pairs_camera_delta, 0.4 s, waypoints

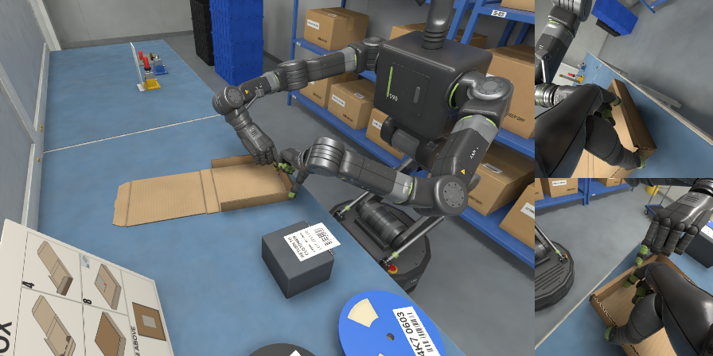R -2 -55 964, 15 64 76, 68 49 -55, 49, tips 15 2 124, 16 89 125, 6 43 74, -10 40 66, -22 39 59. L 61 5 867, -35 65 68, 11 74 -66, 62, tips 15 6 124, 16 -100 126, 6 -43 72, -10 -40 65, -22 -39 59. Base. Camera 1386, 2 -78 -62

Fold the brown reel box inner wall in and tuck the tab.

R: position x=+3 y=+7 z=+5 rotation rx=+0.8 ry=-0.8 rz=-0.7 grip=+2 thumb thumb_x=-1 thumb_y=+4 thumb_z=+0 index index_x=+4 index_y=+11 index_z=-1 middle middle_x=+0 middle_y=+0 middle_z=+0 ring ring_x=+0 ring_y=+0 ring_z=+0 little little_x=+0 little_y=+0 little_z=+0 | L: position x=-2 y=+4 z=+3 rotation rx=-0.9 ry=-0.3 rz=-0.6 grip=-4 thumb thumb_x=+0 thumb_y=-2 thumb_z=+0 index index_x=-1 index_y=+1 index_z=+0 middle middle_x=+0 middle_y=+0 middle_z=+0 ring ring_x=+0 ring_y=+0 ring_z=+0 little little_x=+0 little_y=+0 little_z=+0 | base forward=+0 left=+0 turn_left=+0.0
